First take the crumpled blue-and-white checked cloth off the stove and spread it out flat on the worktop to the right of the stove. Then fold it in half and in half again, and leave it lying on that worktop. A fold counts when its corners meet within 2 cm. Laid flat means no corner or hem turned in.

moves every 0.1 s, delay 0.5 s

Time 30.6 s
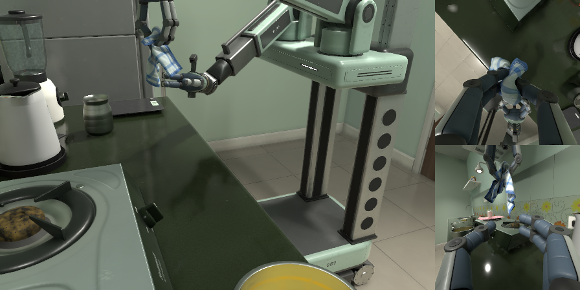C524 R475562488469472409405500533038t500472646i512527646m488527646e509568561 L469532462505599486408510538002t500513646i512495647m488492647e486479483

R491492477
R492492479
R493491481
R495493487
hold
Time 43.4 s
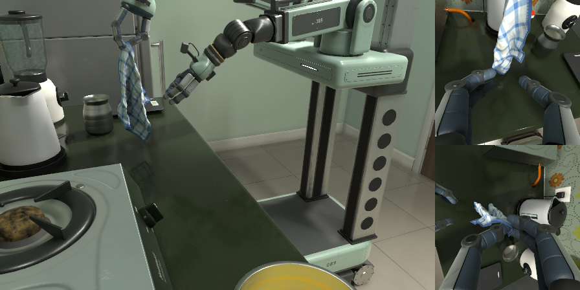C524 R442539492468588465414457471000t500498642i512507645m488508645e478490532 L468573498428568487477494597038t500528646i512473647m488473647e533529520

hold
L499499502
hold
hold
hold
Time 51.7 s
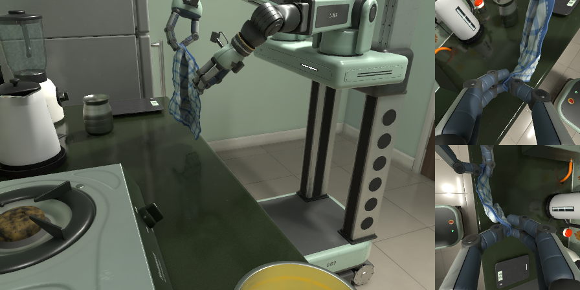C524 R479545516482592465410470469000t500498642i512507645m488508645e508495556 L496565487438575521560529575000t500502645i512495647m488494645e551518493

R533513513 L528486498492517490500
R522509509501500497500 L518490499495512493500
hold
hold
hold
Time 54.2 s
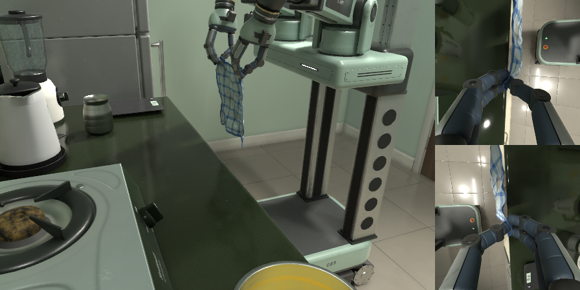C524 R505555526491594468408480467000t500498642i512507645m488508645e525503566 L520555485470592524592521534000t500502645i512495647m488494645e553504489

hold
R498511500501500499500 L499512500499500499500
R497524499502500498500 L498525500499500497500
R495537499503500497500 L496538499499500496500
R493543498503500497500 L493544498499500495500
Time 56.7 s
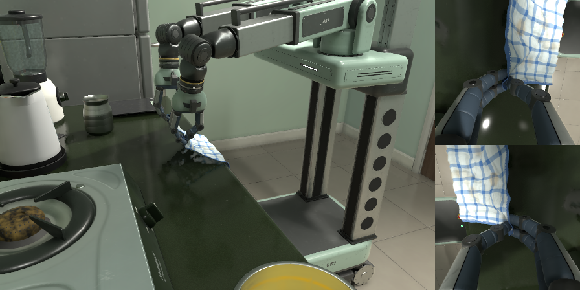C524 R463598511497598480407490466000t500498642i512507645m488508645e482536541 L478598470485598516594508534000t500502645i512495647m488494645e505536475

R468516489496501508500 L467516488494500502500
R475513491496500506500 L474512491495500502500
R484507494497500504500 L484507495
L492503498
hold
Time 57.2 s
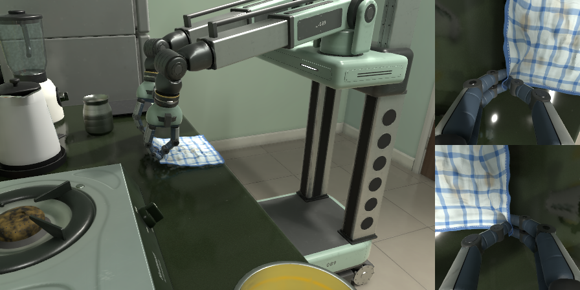C524 R447606505484595473409476468000t500498642i512507645m488508645e473545538 L462607464482598507593515534000t500502645i512495647m488494645e492543474

R500499500500500501500
hold
hold
R500499501
Lt500487493m500508497
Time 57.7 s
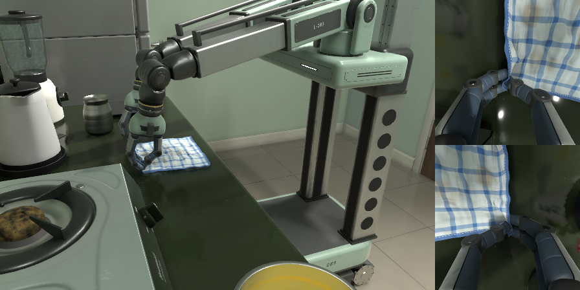C524 R438611502478593469410469469000t500498642i512507645m488508645e470549537 L453611461480598502593519533000t500502645i512495647m488494645e486547474

Rt500501499i500498499m500497499 Lt500495496i500506496m500503498
Rt500489502i500507501m500506501 Lt500510500i500493499m500492501
Rt500480503i500514501m500513501 Lt500520501i500484500m500484502
Rt500479503i500515501m500514501 Lt500522501i500482500m500483502
Rt500486502i500510501m500510501 Lt500516501m500487501
Rt500494501 Lt500507500i500494500m500495500
Rt500499500 Lt500501500
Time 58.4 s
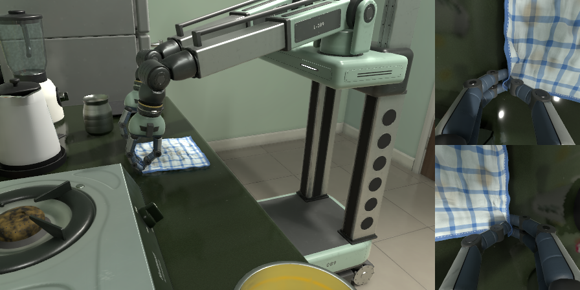C524 R438611502478592469410468469000t500498642i512507645m488508645e470549537 L453611461480598501593519533000t500502644i512495647m488495645e486547474

hold
R500498500 L500497500
R500496500 L500496500i500501500
R500495500 L500495500
R501495501 L500495501
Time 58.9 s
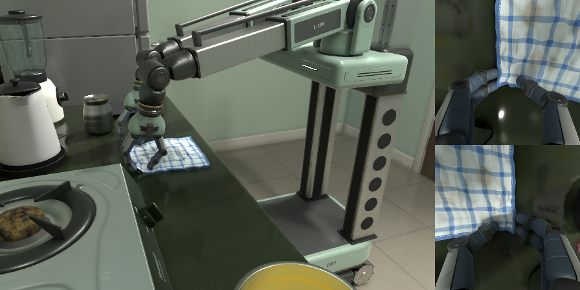C524 R438611502478592469410468469028t500477646i512522646m488522647e470549537 L453611461480598501593519533029t500524645i512478646m488478647e486547474

R501495501 L501495501
R499495501499500500500 L500495500
R492496500495499502500 L495496496498500505500
R484497500490499505500 L488497491496500510500
R479497501486498507500 L485497487495500514500
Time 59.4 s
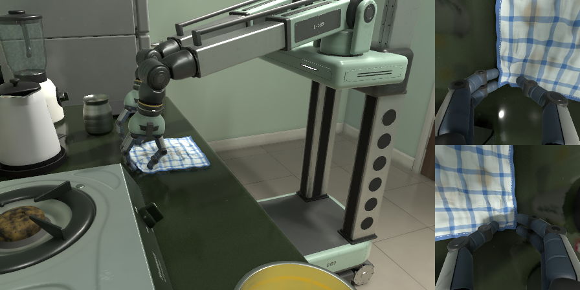C524 R438610502478593469410468469028t500477645i512522646m488522647e470548537 L453610461480598501593519533028t500523645i512478647m488478647e486546474

R478494503485498507500 L485494486495501515500
R482485506489497502500 L490485486499501512500
R489475509494497495500 L498475487504502508500
R499466513498496490500 L508466490508503503500
R510462516501496486500 L519462494510503499500
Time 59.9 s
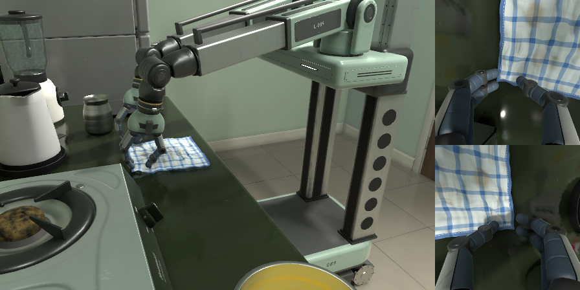C524 R435609501476590464412464470028t500477645i512522646m488522647e468549541 L451609459474597499591525532028t500523645i512478647m488478647e488546474

R524465519503497485500 L531465502513503495500
R537472521505498484500 L542471508514502491500
R545478522507499484500 L548477514515501488500
R549481522507499485500 L551480516515501487500
R550482521507499486500 L552482517515501487500
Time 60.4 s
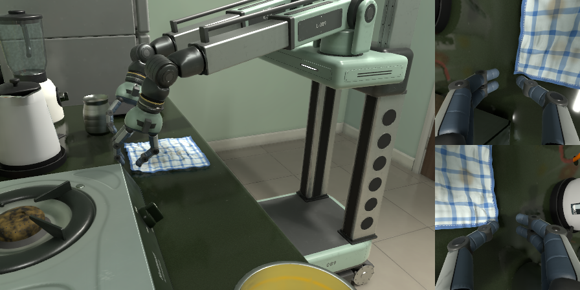C524 R431601504479586453412463471028t500477645i512522646m488522647e462543549 L449602454462593502588535531028t500523645i512478647m488478647e492540467

R549483521506499486500 L551483516514501488500
R544484518505499488500 L546485515512501489500
R537487516505499490500 L538488513510501491500
R525492511 L525491508507500494500
R513495506502500496500
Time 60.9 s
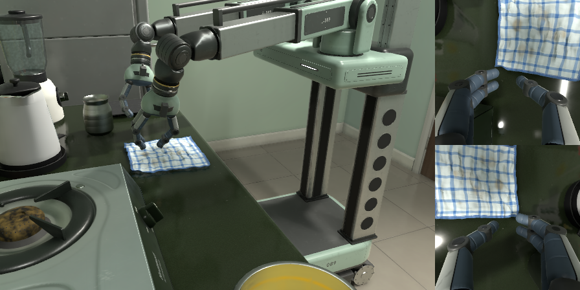C524 R446592512498591459407484467028t500477645i512522646m488522647e468533553 L466591458474594521592518534028t500523645i512478647m488478647e501531462

L505497502
hold
hold
hold
R509508497505500501500t500488500i500512500m500512500 L505508506495501497500t500512500i500488500m500488500
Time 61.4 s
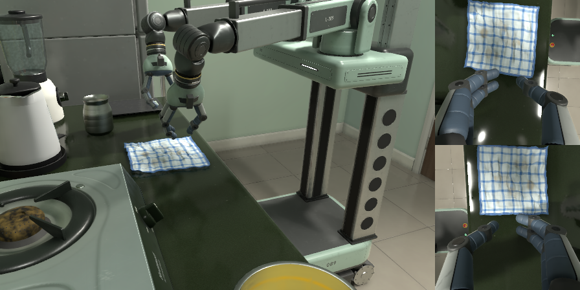C524 R461587518511593465406498466028t500477645i512522646m488522647e474528556 L482587463486593534594501535028t500523645i512478647m488478647e508528460

R519519493511500502500 L510519512490502495500
R531531488517501503500 L516531519484503491500m500490500
R536537486521501504500 L519537522481503490500i500495500
R536537486522501504500 L519537522480503489500
R531533487521501504500 L516533519481503490500
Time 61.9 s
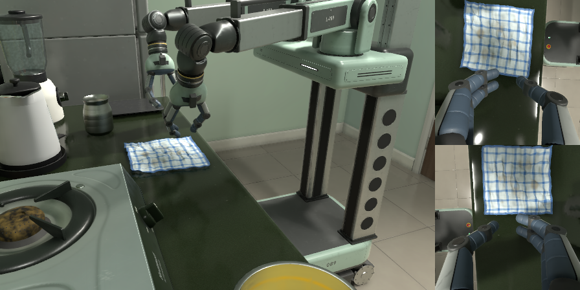C524 R462587518512593466406500466031t500475645i512524647m488524647e474528555 L483587463487593534594500535031t500525645i512477647m488476647e508528460

R524530491515501503500 L512530515486503493500
R516528494509501502500 L509528510
R510526497 L505526506
R504524499 L503524503499500499500
R502516499 L501516501
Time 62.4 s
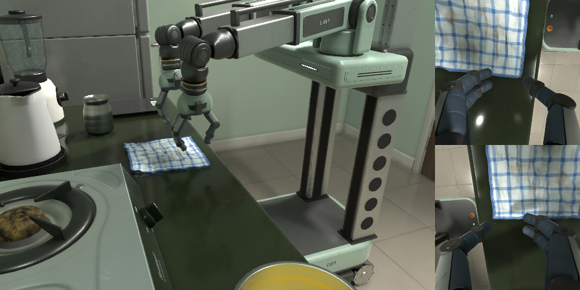C524 R475600514508599491406505468051t500465645i512534647m488534647e486536538 L489600470500599512595496532051t500535645i512467647m488466647e509536478

R501509500 L500509501
hold
L500500501
hold
hold
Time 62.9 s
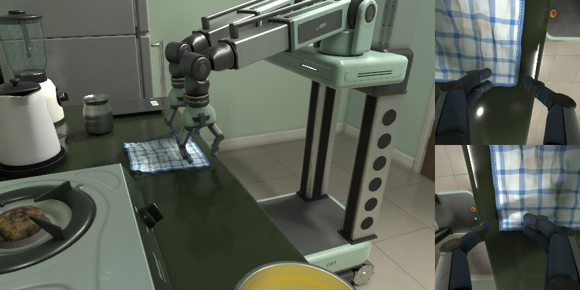C524 R479610512506600499405506469051t500465645i512534647m488534647e491545532 L492611472504600505595495531051t500535645i512466647m488466647e509545484

R500500501 L500499500
L500500500
R500501501 L500501500
R500501500 L500502501
R500502500 L500502501
R500502500
L500501501
hold
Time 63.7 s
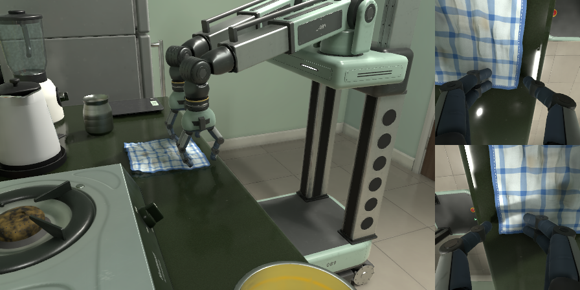C524 R479612512506600498405506469051t500465645i512534647m488534647e491546532 L492612472504600505595494531051t500535645i512466647m488466647e509546484

hold
Lm500499500
R500501501
hold
L500501501
hold
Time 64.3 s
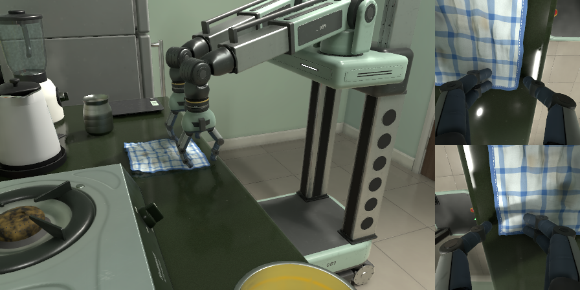C524 R479613512506600498405505469051t500465645i512534647m488534646e491547532 L492612472504600505595495531051t500535645i512466647m488466646e509546484

Lm500499501
hold
L500501500
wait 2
R506501503500499500500 L508501504
R513501506m500501501 L516501507501499499500
R520501509500498499500 L525501510501498499500m500499501
R524501510500498500500 L528502511501497500500
R524502510499497503500 L528503511500498504500
R521504509497498508500m500499500 L524505509499498510500
R516506507495499514500 L519507507498499517500m500502500
R512508505493500519500m500498500 L514508505498500522500
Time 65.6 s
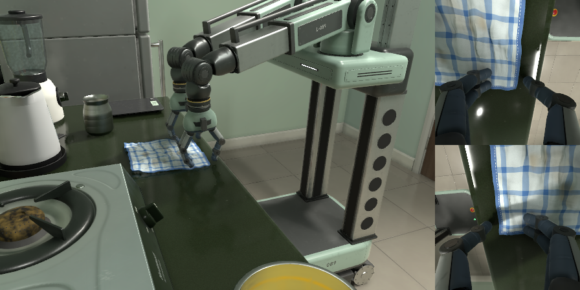C524 R481613513506600498405505468052t500465645i512534647m488535647e494547534 L494612473504600505595495531052t500535645i512466647m488465647e512546486

R508509504491500522500 L510509503499501526500
R506509503489499522500 L507510502499502527500m500504500
R505508503489499520500m500497500 L506509501500502526500
R504507502490499517500m500496500 L504508500500502523500m500505500
R503505502493499512500 L503506500500501516500m500506500
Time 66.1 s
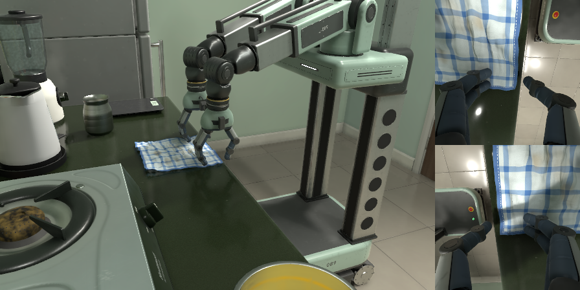C524 R488613516496600495406494466052t500465645i512534647m488536647e507547540 L503613477491600503594507534053t500535645i512466647m488463647e529547491

Rm500495500
Lm500506500
L500501500m500507500
hold
Rm500495499
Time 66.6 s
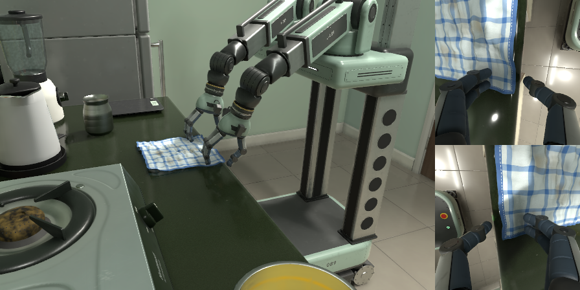C524 R490616517469593482412465468053t500465645i512534647m488536647e522552549 L505616477458591503587539531053t500535645i512466647m488463647e547553493

R500501500500500500500t500505500i500495500m500492499 Lt500495500i500505500m500503500
R501501501499500502500m500494500 L502501501500500502500m500501499
R503501501498500505500t500505500i500495500 L503501501499500505500i500505500
R504501502497500506500t500505500i500495500m500501500 L505501502498500507500t500495500i500505500m500501500
R505501503497500507500t500505500i500495500m500501500 L505500502497500508500t500495500i500505500
R505500503497500508500t500502500i500498500m500497500 L505500503497500508500t500499500i500501500m500501500
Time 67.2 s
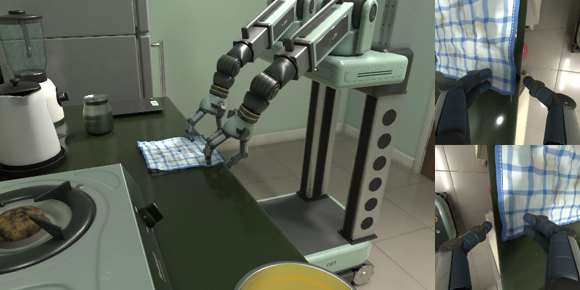C524 R490617517465591480414460468052t500465645i512534647m488534647e524553550 L505617477453588503585543531052t500535645i512466647m488465647e549554493

R505500503497500508500t500506499i500494499m500492499 L505500503496500509500t500496499i500504499m500505499
R505500502497500508500t500501500i500497500m500495500 L505500502496500509500t500498500i500501500m500505500
R505500502497500508500m500495500 L505500502496500509500i500502500m500501500
Rt500503500i500498500m500498500 Lt500493499i500506499m500505500
Rt500499500i500499500m500497500 L502500501t500500501i500501500m500505500
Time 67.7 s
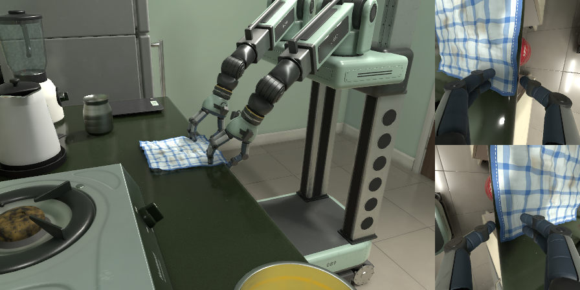C524 R491617517459588477417453469041t500473645i512528647m488533647e529555552 L506617478447585501581550530041t500527645i512474647m488465647e554556495

Lt500501500i500499500
L500499500500500501500m500505500
Ri500501500 Lt500502500
hold
hold
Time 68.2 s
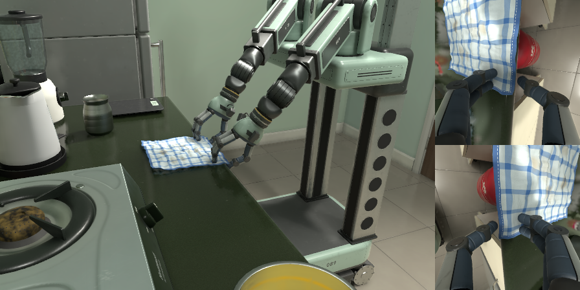C524 R493617518450583474422444471032t500476645i512524647m488527647e534557554 L508617478438579498575560527032t500523645i512478646m488470646e560558498

R500498501497501507500t500494500i500506500m500506500 L500498501498500505500t500507500i500493500m500495500
R501497501495501513500t500492500i500508500m500508500 L500498500497500509500t500509500i500491500m500491500
R500496500496500511500 L499497500497500507500
R498496499498500504500 L498496499499500501500i500496500m500495500
R495497498502500495500t500498500i500502500 L495496499502500494500m500499500
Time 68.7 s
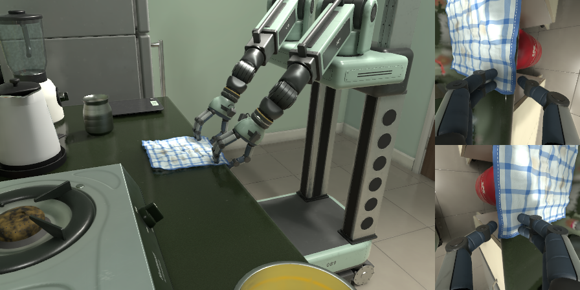C524 R493617518450582474423444471034t500474645i512525647m488525647e534557554 L508617478437578498575561527033t500525645i512476646m488475647e560558497

R493498498504500489500 L493497499504500489500
R493499498505500485500 L492499498506500485500
R493500498506500483500 L493500498506500483500
R494501498506500483500 L494501498506500484500
R495501498505500484500 L496501498505499487500
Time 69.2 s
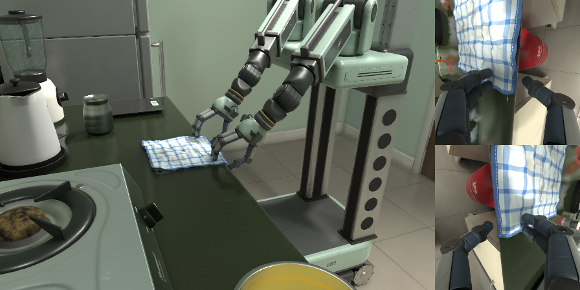C524 R493616518442576472428436474049t500467645i512532647m488533647e538559556 L508616478433574496571566526050t500534645i512467646m488467647e561559498

R497500498504499489500 L497500499503499491500
hold
hold
R500500501500500499500 L500500500
hold
